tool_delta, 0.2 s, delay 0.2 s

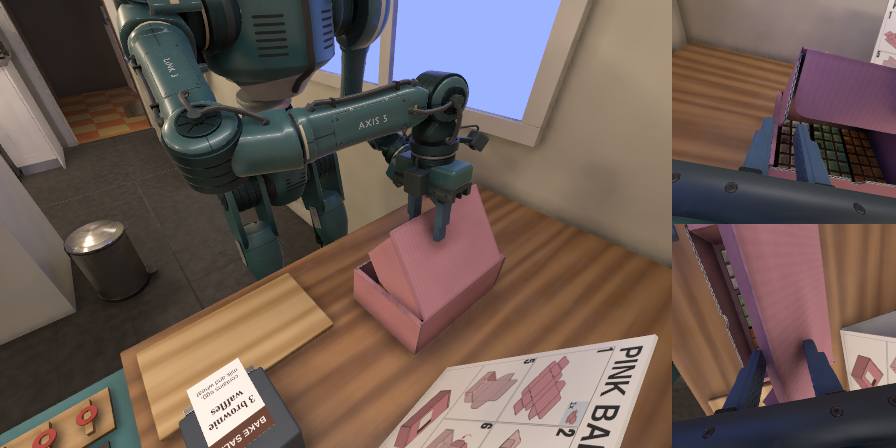R 144 330 421, 5 99 -9, 61 -11 -79, 41. L 214 362 565, 55 38 -74, -81 1 -59, 22. Base. Camera 514, -2 60 80, 100 3 0

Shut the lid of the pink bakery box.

R500466539456499500499 L518465498495466504500
